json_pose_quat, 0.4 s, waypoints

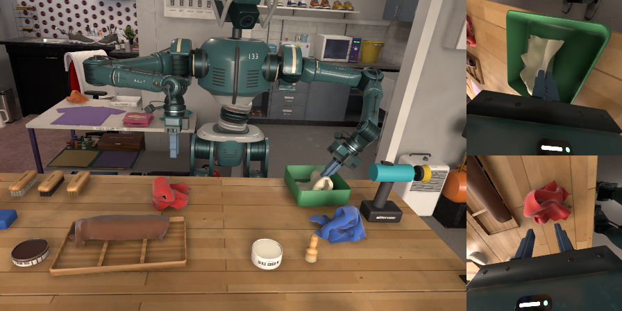R 408 -197 164, 18 0 -98, -98 0 -18, 40. L 357 330 72, 4 -57 -82, -7 82 -57, 3. Base. Camera 1352 -60 604, -90 5 -43, 3 100 6
{"right": {"position": [0.408, -0.197, 0.164], "rotation": [0.062, -0.704, 0.705, -0.063], "gripper": 0.040}, "left": {"position": [0.357, 0.330, 0.072], "rotation": [0.009, -0.039, 0.954, -0.298], "gripper": 0.003}, "base": [0.000, 0.000, 0.000]}

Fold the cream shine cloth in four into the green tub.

{"left": {"position": [0.356, 0.339, 0.066], "rotation": [0.009, -0.038, 0.956, -0.292], "gripper": 0.004}}
